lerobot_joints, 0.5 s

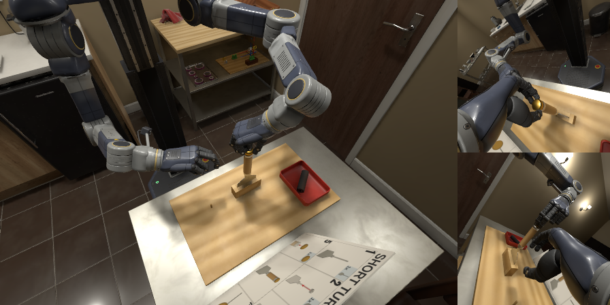R joints 24 15 -34 95 -113 63 121, 485 11 976, 24 52 -82, 35 74 57, 44, tips 15 17 125, 24 76 126, 6 76 126, -10 40 66, -21 39 60. L joints 22 86 -86 47 121 -100 -104, 533 125 1037, 0 0 -100, 67 75 0, 19, tips 15 -27 124, 24 -63 125, 7 -61 124, -10 -43 56, -22 -42 51. Torso joints 643. Base. Camera 858 -103 1521, -56 28 -78, 49 87 -4
{"right_j1.pos": 24.4, "right_j2.pos": 15.4, "right_j3.pos": -34.3, "right_j4.pos": 95.4, "right_j5.pos": -112.6, "right_j6.pos": 63.5, "right_j7.pos": 121.4, "right_grip.pos": 46, "right_thumb_x.pos": 14.8, "right_thumb_y.pos": 17.0, "right_thumb_z.pos": 124.8, "right_index_x.pos": 23.6, "right_index_y.pos": 76.2, "right_index_z.pos": 125.5, "right_middle_x.pos": 6.2, "right_middle_y.pos": 76.3, "right_middle_z.pos": 125.6, "right_ring_x.pos": -9.8, "right_ring_y.pos": 40.4, "right_ring_z.pos": 65.7, "right_little_x.pos": -21.4, "right_little_y.pos": 39.1, "right_little_z.pos": 59.7, "left_j1.pos": 22.3, "left_j2.pos": 86.5, "left_j3.pos": -86.4, "left_j4.pos": 46.6, "left_j5.pos": 120.7, "left_j6.pos": -100.2, "left_j7.pos": -104.3, "left_grip.pos": 20, "left_thumb_x.pos": 15.0, "left_thumb_y.pos": -27.2, "left_thumb_z.pos": 124.3, "left_index_x.pos": 24.4, "left_index_y.pos": -62.7, "left_index_z.pos": 125.1, "left_middle_x.pos": 6.5, "left_middle_y.pos": -60.7, "left_middle_z.pos": 124.4, "left_ring_x.pos": -10.2, "left_ring_y.pos": -42.8, "left_ring_z.pos": 56.1, "left_little_x.pos": -21.8, "left_little_y.pos": -41.6, "left_little_z.pos": 51.0, "t1.pos": 643.1, "forward.pos": 0.0, "left.pos": 0.0, "turn_left.pos": 0.0}

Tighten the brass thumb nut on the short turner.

{"right_j1.pos": 24.4, "right_j2.pos": 15.4, "right_j3.pos": -34.3, "right_j4.pos": 95.5, "right_j5.pos": -112.6, "right_j6.pos": 63.5, "right_j7.pos": 121.4, "right_grip.pos": 46, "right_thumb_x.pos": 15.0, "right_thumb_y.pos": 16.5, "right_thumb_z.pos": 124.8, "right_index_x.pos": 23.4, "right_index_y.pos": 76.1, "right_index_z.pos": 125.5, "right_middle_x.pos": 6.1, "right_middle_y.pos": 76.4, "right_middle_z.pos": 125.6, "right_ring_x.pos": -9.8, "right_ring_y.pos": 40.4, "right_ring_z.pos": 65.5, "right_little_x.pos": -20.9, "right_little_y.pos": 39.5, "right_little_z.pos": 58.8, "left_j1.pos": 19.4, "left_j2.pos": 86.7, "left_j3.pos": -86.5, "left_j4.pos": 43.1, "left_j5.pos": 119.5, "left_j6.pos": -104.5, "left_j7.pos": -110.8, "left_grip.pos": 5, "left_thumb_x.pos": 13.9, "left_thumb_y.pos": -47.2, "left_thumb_z.pos": 118.3, "left_index_x.pos": 22.8, "left_index_y.pos": -53.6, "left_index_z.pos": 122.3, "left_middle_x.pos": 6.2, "left_middle_y.pos": -52.2, "left_middle_z.pos": 121.0, "left_ring_x.pos": -10.5, "left_ring_y.pos": -42.4, "left_ring_z.pos": 55.7, "left_little_x.pos": -21.4, "left_little_y.pos": -41.6, "left_little_z.pos": 51.0, "t1.pos": 643.2, "forward.pos": 0.0, "left.pos": -0.2, "turn_left.pos": 0.0}
